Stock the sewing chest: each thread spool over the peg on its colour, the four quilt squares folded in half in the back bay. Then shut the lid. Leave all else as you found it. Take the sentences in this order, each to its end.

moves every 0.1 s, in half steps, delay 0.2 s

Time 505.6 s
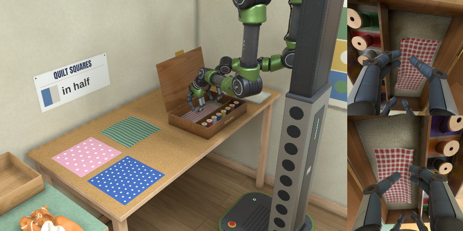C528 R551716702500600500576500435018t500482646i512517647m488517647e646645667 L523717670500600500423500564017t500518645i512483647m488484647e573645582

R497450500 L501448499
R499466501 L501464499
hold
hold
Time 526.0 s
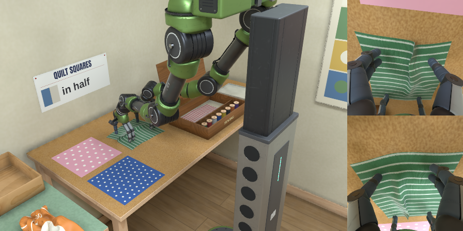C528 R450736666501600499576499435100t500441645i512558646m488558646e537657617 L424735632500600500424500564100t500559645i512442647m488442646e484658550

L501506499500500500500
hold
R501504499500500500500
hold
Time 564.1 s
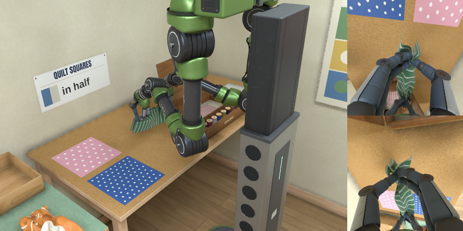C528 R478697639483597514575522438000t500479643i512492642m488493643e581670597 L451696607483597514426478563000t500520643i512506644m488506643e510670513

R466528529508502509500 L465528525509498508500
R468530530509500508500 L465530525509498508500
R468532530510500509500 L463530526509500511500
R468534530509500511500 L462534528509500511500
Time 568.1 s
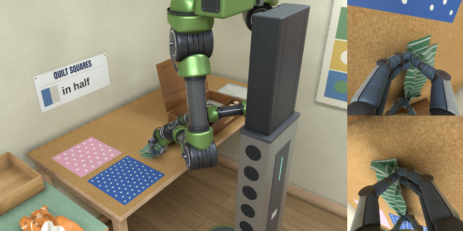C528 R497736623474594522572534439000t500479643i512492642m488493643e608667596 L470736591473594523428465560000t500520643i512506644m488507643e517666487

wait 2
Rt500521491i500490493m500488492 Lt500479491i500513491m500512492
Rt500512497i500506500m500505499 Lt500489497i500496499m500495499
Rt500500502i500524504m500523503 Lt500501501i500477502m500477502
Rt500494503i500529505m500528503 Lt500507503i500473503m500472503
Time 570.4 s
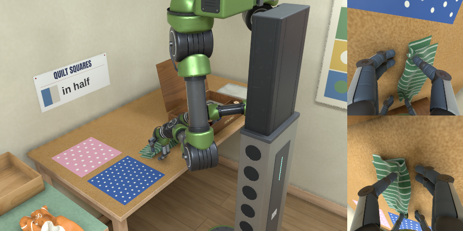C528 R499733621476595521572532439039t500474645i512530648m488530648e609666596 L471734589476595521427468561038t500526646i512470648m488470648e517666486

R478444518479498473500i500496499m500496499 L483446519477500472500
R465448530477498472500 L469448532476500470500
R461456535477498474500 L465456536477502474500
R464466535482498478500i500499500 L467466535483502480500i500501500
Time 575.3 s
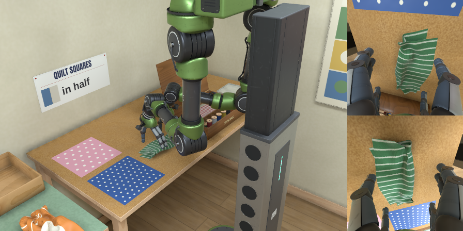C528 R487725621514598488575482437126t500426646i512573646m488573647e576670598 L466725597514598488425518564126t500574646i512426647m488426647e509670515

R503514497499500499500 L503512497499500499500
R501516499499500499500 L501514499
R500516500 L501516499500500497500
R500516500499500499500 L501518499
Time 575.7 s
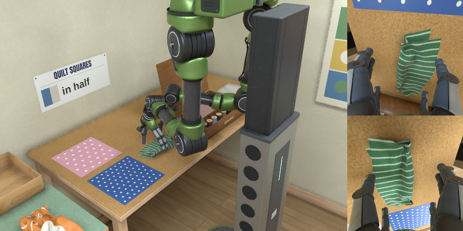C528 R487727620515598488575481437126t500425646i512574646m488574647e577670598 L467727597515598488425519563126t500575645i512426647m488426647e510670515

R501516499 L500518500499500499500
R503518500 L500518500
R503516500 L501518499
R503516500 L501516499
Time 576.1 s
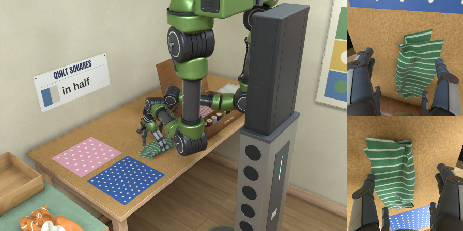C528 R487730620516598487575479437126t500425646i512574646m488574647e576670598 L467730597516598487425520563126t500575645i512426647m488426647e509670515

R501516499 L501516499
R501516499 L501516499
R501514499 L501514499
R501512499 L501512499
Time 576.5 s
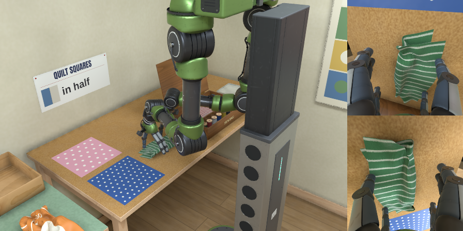C528 R487733620516598487575479437126t500425646i512574646m488574647e576670598 L467732597516598487425521563126t500575645i512426647m488426647e509670515

hold
hold
Rt500500499
hold
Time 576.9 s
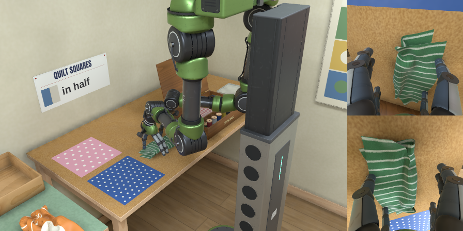C528 R487734620515598487575480437126t500425646i512574646m488574647e576670598 L467734597515598487425520563126t500575645i512426647m488426647e509670515

hold
R497502503 L499504501
R495502506t500499500 L495504506
R488502511 L488502511
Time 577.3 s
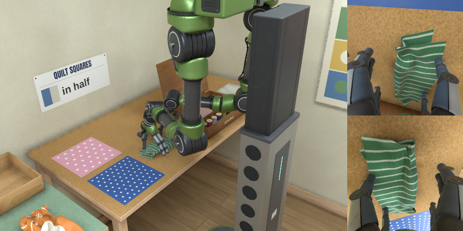C528 R487734621515598487575481437126t500425645i512574646m488574647e576670598 L467734597515598488425519563126t500575646i512426647m488426647e509670515

R481502515 L481502515
R477502520 L478504518
R476502521t500497499 L476504521
R476504521t500496499 L476504521t500504499
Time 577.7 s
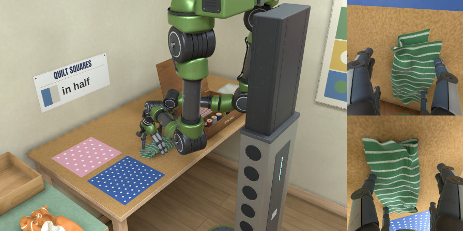C528 R485734622515598487575480437126t500427646i512574646m488574647e574670599 L465734599515598487425519563126t500573647i512426647m488426647e508670517

R476504521t500494498 L476500521t500503499
R476504521 L477500520
R476504521t500493497 L476500518t500501499
R478504518t500493497 L480502517t500501499
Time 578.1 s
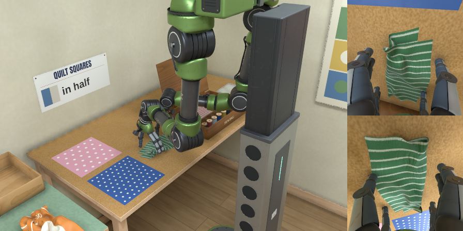C528 R481734625515598487575481437126t500428647i512574646m488574647e570669600 L461734602515598487425520563126t500576646i512426647m488426647e506670521

R484504515t500492497 L484502512
Rt500493497 L491502508
R496504504t500493497 Lt500501499
hold
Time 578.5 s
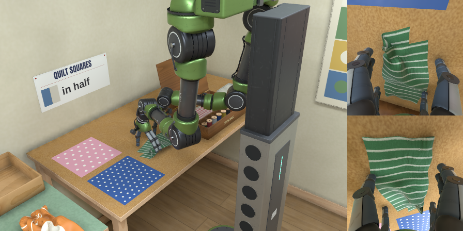C528 R478734628515598487575481437126t500425646i512574646m488574647e566669601 L458734605515598487425520563126t500575645i512426647m488426647e504669525

Rt500495497
R499502501
hold
Rt500497498 L503500500
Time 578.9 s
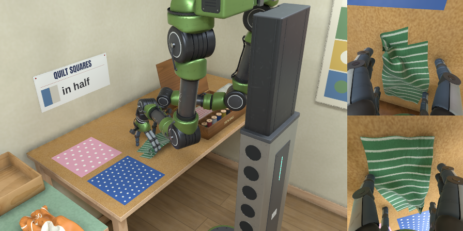C528 R478734628515598487575481437126t500423645i512574646m488574647e565669601 L458734605515598487425520563126t500575645i512426647m488426647e503669526

L503492497
Rt500498499 L504482496t500502500
L505474488
Rt500499500 L509470478t500499501
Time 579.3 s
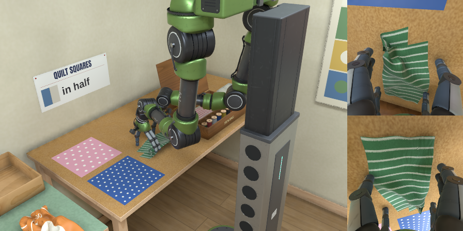C528 R477734629515598487575480437126t500423644i512574646m488574647e565669601 L458734605515598487425520563126t500576645i512426647m488426647e504669525

L511474467
L514480454
L517486445
Rt500499500 L519490439
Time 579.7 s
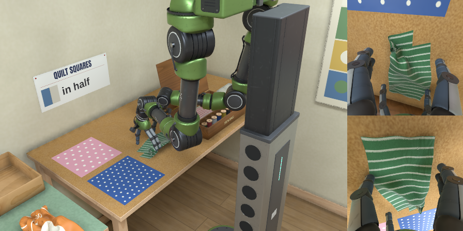C528 R477734629515598487575480437126t500423645i512574646m488574647e565669601 L459730601516598487425520563126t500576645i512426647m488426647e505669523

L522494439
Rt500500499 L526498440
Rt500501500 L529502443
L531508444
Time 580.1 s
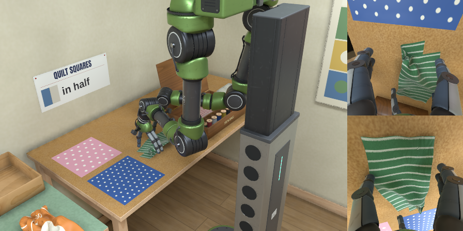C528 R477734629515598487575481437126t500423645i512574646m488574647e565669601 L462728592516598487425520563126t500576645i512426647m488426647e509670515

L528516453
L523524465
L516530479
Rt500501501 L509532490
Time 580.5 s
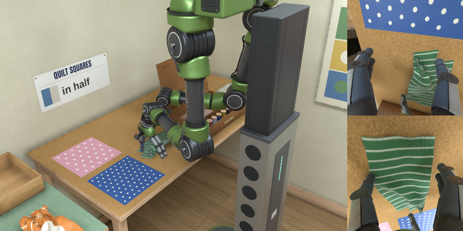C528 R477734629515598487575481437126t500424645i512574646m488574647e565668601 L466730584516598487425520563126t500576645i512426647m488426647e514670506

L504526496
Rt500502501
L499508501
L495506506
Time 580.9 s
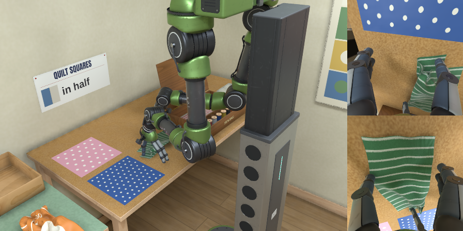C528 R477734629515598487575481437126t500424645i512574646m488574647e565668601 L467734582515598487425520563126t500575646i512426647m488426647e516670504

L488506511
L481504515
Rt500503501 L477504520
L474506523t500505498
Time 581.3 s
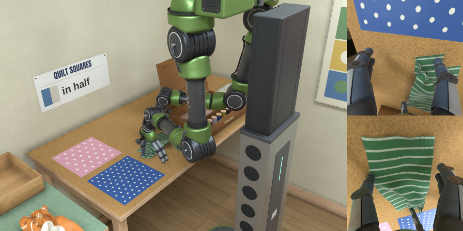C528 R477734629515598487575481437126t500424645i512574646m488574647e565668602 L466734583514598488425519564126t500572647i512426647m488426647e515670504

L476506521t500507497
L480506517t500510496
Rt500503502 L485506511t500511495
L492506506t500511495
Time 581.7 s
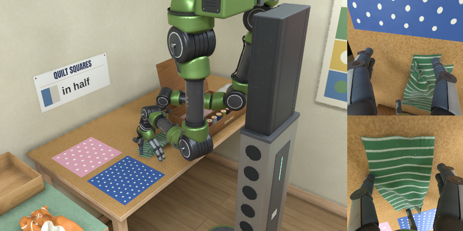C528 R477734629515598487575481437126t500424645i512574646m488574647e565668602 L463734586514598488425519563126t500569648i512426647m488426647e513670508

Rt500503502 Lt500511495
Rt500503501 Lt500509496
hold
Rt500503501
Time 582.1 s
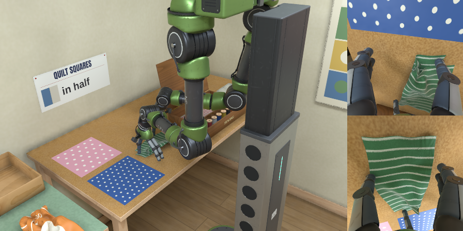C528 R477734629515598488575481437126t500425646i512574646m488574647e565668602 L461734587515598488425519563126t500575645i512426647m488426647e512670510

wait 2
L500494500t500503499
L500486500
L500476503
Rt500503501 L500470508t500497502
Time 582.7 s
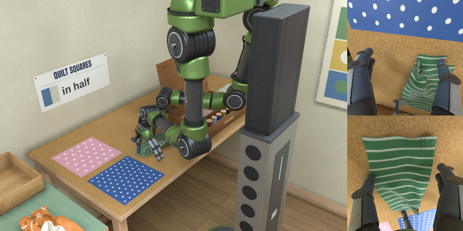C528 R477734629515598488575481437126t500425646i512574646m488574647e565668602 L461734587515598487425519563126t500580643i512426647m488426647e512670510

L504472522499500499500t500495502
L504478538t500495502
L503490548500500497500
Rt500503501 L499500550500500497500
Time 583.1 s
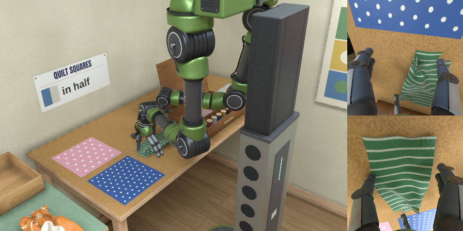C528 R477734629515598488575481437126t500425646i512574646m488574647e565669601 L461730589516598487425521563126t500577645i512426647m488426647e511670511

L498512541
L499520528499500499500
L501526514
L500526506
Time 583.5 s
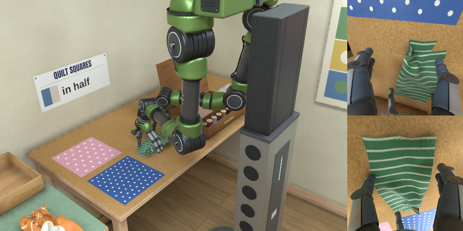C528 R477734629515598488575481437126t500425645i512574646m488574647e565668601 L461730597517598486426522563126t500575645i512426647m488426647e508670517

L501520501
hold
hold
Rt500502501
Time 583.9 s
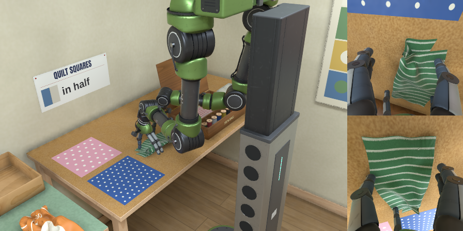C528 R477734629515598488575481437126t500425645i512574646m488574647e565668601 L461733598517598486425522563126t500574646i512426647m488426647e507670520

L501506499
Lt500502500
Lt500502499
Lt500503499
R501502499 L500506500
R499502501 L495506503
R495504506 L489506509t500504498
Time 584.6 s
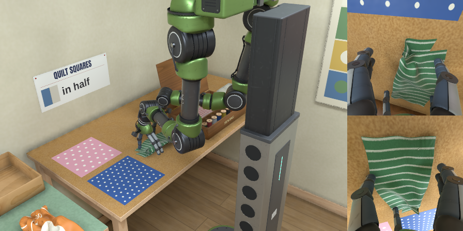C528 R477734629515598487575481437126t500425646i512574646m488574647e565668601 L461734598516598487425520563126t500574646i512426647m488426647e507670519

R488504511 L481506515
R484504515 L476506518t500506497
R481504515t500498499 L473506521
R480504517t500495498 L470506522t500505498
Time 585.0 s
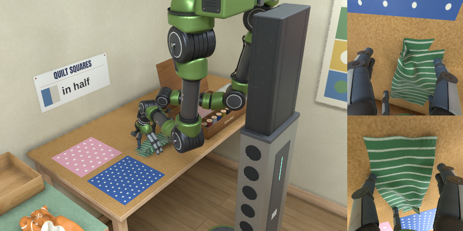C528 R476734629515598487575481437126t500428647i512574646m488574647e564668602 L460734599516598487425521563126t500574646i512426647m488426647e506670521

R478504518t500492497 L469504523
R480504520t500491497 L469504523t500506498
R480504520t500490496 L470504522t500506497
R480504517t500491496 L470504522t500506497
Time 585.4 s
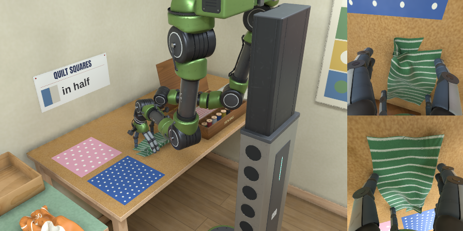C528 R474734632515598487575481437125t500431648i512574646m488574647e561667603 L455734603516598487425521563126t500574646i512426647m488426647e503669525

R480504517t500492496 L470504522
R480504517 L472504523
R480504517 L472504523
R483502517 L473504521
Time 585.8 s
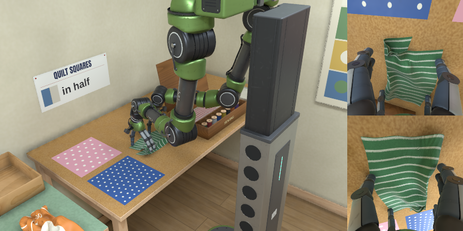C528 R470734634515598487575480437126t500425645i512574646m488574647e557666605 L451734606516598486426521563126t500576645i512426647m488426647e500668530

R485502514t500496499 L477504517
R489504512 L484504512t500504498
R495504506t500498500
Rt500499500
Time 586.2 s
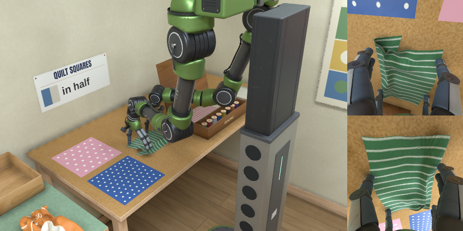C528 R467734637515598487575480437126t500422644i512574646m488574647e553665606 L446734610516598486426521563126t500576645i512426647m488426647e497667534

Rt500501500
Rt500502500
Rt500502500
Rt500503501
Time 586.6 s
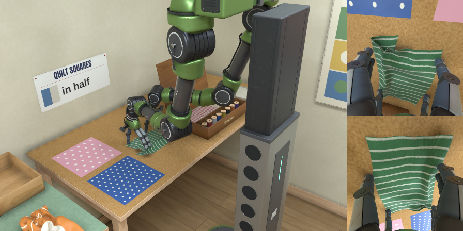C528 R467734638515598487575480437126t500421644i512574646m488574647e553665607 L445734611516598487425521563126t500575645i512426647m488426647e496666535

Rt500503501
R501496499t500503501 L501500499t500504499
R501490499t500504501 L501494499
R503480497 L501486499
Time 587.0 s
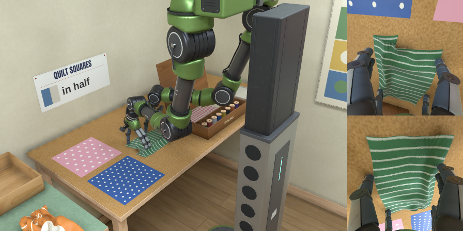C528 R466734638515598487575480437126t500422644i512574646m488574647e552665607 L445734611516598487425521563126t500575645i512426647m488426647e496666535

R504474498500500497500t500503501 L501478499
R512470495498500496500t500500501 L505474497t500500499
R525474490t500499500 L515474492497500497500t500497501
R535482485496500496500 L523482489
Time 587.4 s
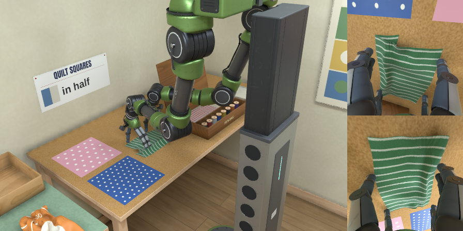C528 R467732638516598487575479437126t500426645i512574646m488574647e553665606 L445732611517598486426522563126t500579644i512426647m488426647e496666535

R540494482496500496500t500499500 L530494487496500496500
R537506482494500495500 L526506489t500499501
R526514489 L519516493498500496500
R517522493 L511522497t500499500
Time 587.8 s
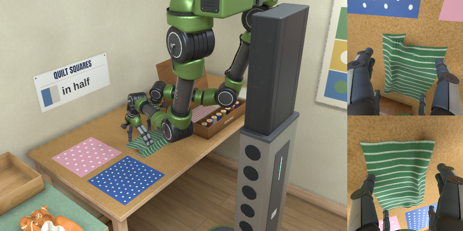C528 R472729636518597485574476437126t500425645i512574646m488574647e556666605 L448729609518597484426524563126t500576645i512426647m488426647e497667534

R508524497 L505524497
R504520498 L503518497
L501510499
L503508497
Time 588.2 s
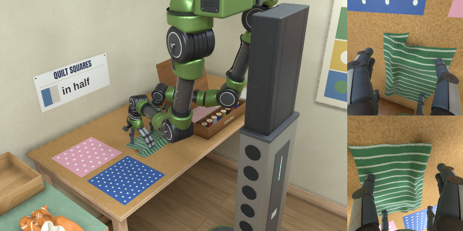C528 R474733634520597483574474438126t500425646i512574646m488574647e558667605 L450733609520597484426526563126t500575646i512426647m488426647e498667533

Lt500501500
R501506499
hold
L501506499
R497506503 L496506502
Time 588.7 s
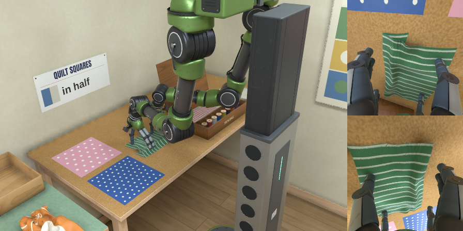C528 R474733634518597484574476437126t500425646i512574646m488574647e558667605 L450733609519597485426524563126t500574646i512426647m488426647e498667533

R491506508 L491506508
R483506517t500500499 L482506514t500502499
R474506523 L474506520
R469508526 L470506524499500499500t500506498
R466508529499500499500t500491497 L465508528t500508497
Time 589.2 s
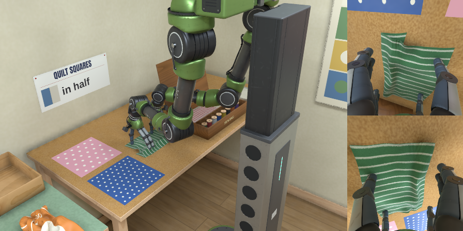C528 R473733635518597484574476437126t500429647i512574646m488574647e557666605 L449733609519597485426524563126t500571647i512426647m488426647e497667534

R465506530t500490496 L465508528t500509496
R468508530t500490496 L465508528499500499500t500511495
R465506530501500499500t500490496 L466508526t500512495
R465506530 L465508528499500499500t500513495
